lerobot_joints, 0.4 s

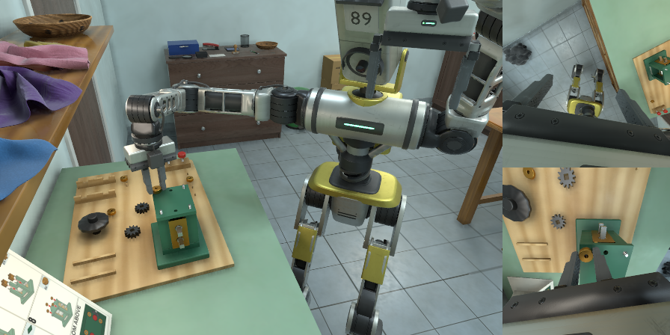R joints 90 79 -75 98 -88 105 -38, 395 -438 991, 0 0 -100, -84 54 0, 24. L joints 160 4 -139 56 -17 110 -148, 392 95 1305, 0 0 -100, 0 -100 0, 110. Torso joints 367. Base. Camera 969 80 1486, -78 -35 -51, -40 91 0
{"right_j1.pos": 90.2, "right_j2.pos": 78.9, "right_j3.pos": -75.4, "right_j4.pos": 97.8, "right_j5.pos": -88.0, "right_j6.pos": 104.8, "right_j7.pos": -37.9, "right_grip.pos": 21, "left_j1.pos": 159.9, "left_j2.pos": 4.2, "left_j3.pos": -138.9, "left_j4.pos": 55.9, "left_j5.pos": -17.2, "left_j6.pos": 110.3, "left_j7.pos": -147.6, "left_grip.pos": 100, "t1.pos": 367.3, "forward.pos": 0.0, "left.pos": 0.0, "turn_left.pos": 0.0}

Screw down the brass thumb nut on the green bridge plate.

{"right_j1.pos": 88.4, "right_j2.pos": 79.1, "right_j3.pos": -73.6, "right_j4.pos": 98.0, "right_j5.pos": -88.3, "right_j6.pos": 104.9, "right_j7.pos": 11.3, "right_grip.pos": 0, "left_j1.pos": 160.0, "left_j2.pos": 4.1, "left_j3.pos": -138.9, "left_j4.pos": 55.9, "left_j5.pos": -17.2, "left_j6.pos": 110.3, "left_j7.pos": -147.6, "left_grip.pos": 100, "t1.pos": 367.3, "forward.pos": 0.0, "left.pos": 0.0, "turn_left.pos": 0.0}
